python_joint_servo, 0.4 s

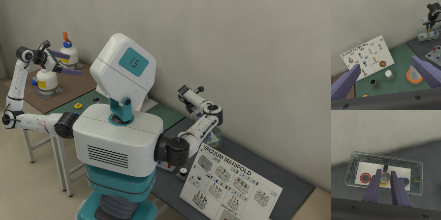R joints 87 18 -99 63 -119 83 98, 662 -223 144, 35 -39 -85, -74 -67 0, 23. L joints 9 75 51 109 -73 92 -20, 410 414 506, 74 -43 -51, -59 -78 -20, 128. Torso joints 393. Base. Camera -985 -523 1416, 77 25 -59, 32 -95 2
right.servo_j([1.521, 0.313, -1.737, 1.099, -2.081, 1.444, 1.709])
right.gripper.move(0.023)
left.servo_j([0.154, 1.313, 0.882, 1.904, -1.280, 1.608, -0.356])
left.gripper.move(0.128)
torso.move(0.393)
base.move(0.000, 0.000, 0.000)

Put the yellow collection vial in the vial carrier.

right.servo_j([1.508, 0.317, -1.734, 1.093, -2.081, 1.427, 1.708])
right.gripper.move(0.017)
